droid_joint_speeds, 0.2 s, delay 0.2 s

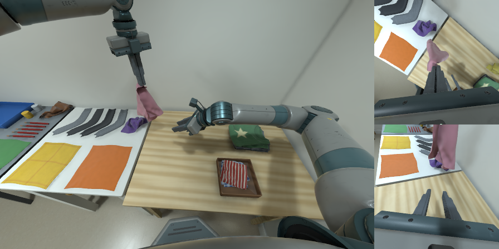R joints 70 41 -80 131 47 -57 39, 559 -8 195, 43 61 -67, 82 -57 2, 36. L joints 118 25 -103 83 -65 92 91, 648 127 397, -1 0 -100, 57 -82 0, 2. Torso joints 734. Base. Camera 136 -10 659, 68 -8 -73, -11 -99 0

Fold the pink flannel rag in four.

[-0.06, -0.04, 0.03, 0.04, -0.16, -0.07, 0.13, 0.72, 0.03, -0.03, -0.06, 0.00, -0.01, -0.04, 0.36, 0.98, 0.000, 0.000, 0.000, 0.00]
